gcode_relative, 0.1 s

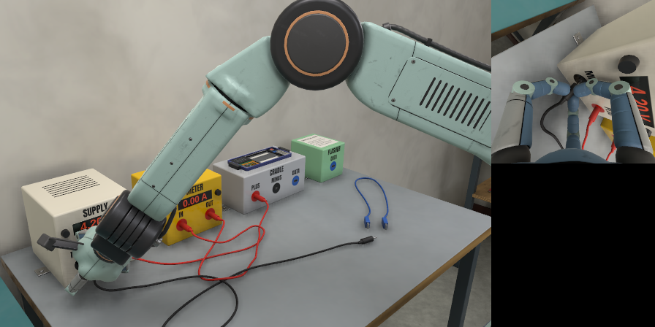R 612 375 37, 75 0 -67, 33 -87 36, 9, tips 0 -14 132, 9 4 130, -11 7 132. Base. Camera -104 636 514, 69 -62 -36, -67 -74 0

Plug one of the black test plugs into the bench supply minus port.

G91 G1 X0.6 Y0.1 Z0.5 A0.0 B-2.1 C0.0 S0.0
